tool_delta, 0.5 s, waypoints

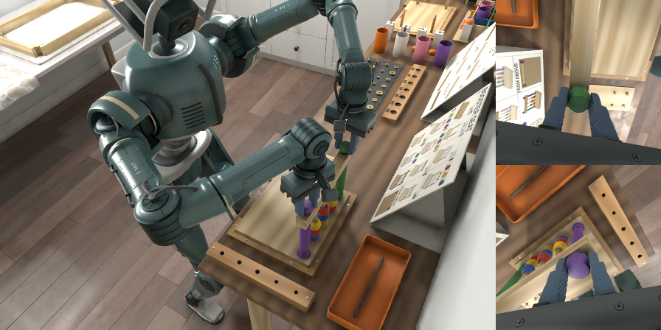R 79 713 555, 0 100 1, -82 0 -57, 29. L 197 711 741, 0 100 0, -76 -1 65, 29. Base. Camera 943, -5 72 70, 100 7 0

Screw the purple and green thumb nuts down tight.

R500500500500500630489 L501500500499500630490 B500500500
